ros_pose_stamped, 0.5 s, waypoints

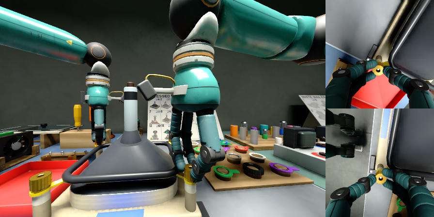R 347 -77 100, 0 0 -100, 99 17 0, 9, tips 0 -14 145, 12 12 146, -12 12 147. L 522 137 100, 0 1 -100, -91 -41 0, 9, tips 0 13 145, 12 -13 146, -12 -13 146. Base. Head -7 2. Camera 183 -11 197, 99 -12 -4, -12 -99 0
right_pose: {position: {x: 0.3466, y: -0.0770, z: 0.1004}, orientation: {x: 0.646, y: 0.763, z: 0.001, w: 0.001}}
right_gripper: {position: 0.0091}
right_thumb: {thumb_x: 0.0000, thumb_y: -0.0141, thumb_z: 0.1451}
right_index: {index_x: 0.0115, index_y: 0.0121, index_z: 0.1457}
right_middle: {middle_x: -0.0115, middle_y: 0.0122, middle_z: 0.1466}
left_pose: {position: {x: 0.5224, y: 0.1367, z: 0.1000}, orientation: {x: -0.840, y: 0.543, z: 0.001, w: 0.002}}
left_gripper: {position: 0.0093}
left_thumb: {thumb_x: 0.0000, thumb_y: 0.0134, thumb_z: 0.1447}
left_index: {index_x: 0.0115, index_y: -0.0126, index_z: 0.1458}
left_middle: {middle_x: -0.0115, middle_y: -0.0134, middle_z: 0.1457}
base: {forward: 0.0000, left: 0.0000, turn_left: 0.000}
head: {pan: -0.121, tilt: 0.036}

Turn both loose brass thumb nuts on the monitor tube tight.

right_pose: {position: {x: 0.3471, y: -0.0759, z: 0.1011}, orientation: {x: 0.931, y: 0.366, z: 0.000, w: 0.001}}
right_gripper: {position: 0.0000}
right_thumb: {thumb_x: 0.0000, thumb_y: -0.0114, thumb_z: 0.1442}
right_index: {index_x: 0.0115, index_y: 0.0099, index_z: 0.1447}
right_middle: {middle_x: -0.0115, middle_y: 0.0101, middle_z: 0.1455}
left_pose: {position: {x: 0.5232, y: 0.1382, z: 0.0997}, orientation: {x: -0.488, y: 0.873, z: 0.000, w: 0.003}}
left_gripper: {position: 0.0000}
left_thumb: {thumb_x: 0.0000, thumb_y: 0.0095, thumb_z: 0.1427}
left_index: {index_x: 0.0115, index_y: -0.0094, index_z: 0.1447}
left_middle: {middle_x: -0.0115, middle_y: -0.0103, middle_z: 0.1446}
base: {forward: 0.0000, left: -0.0001, turn_left: 0.000}
head: {pan: -0.120, tilt: 0.037}
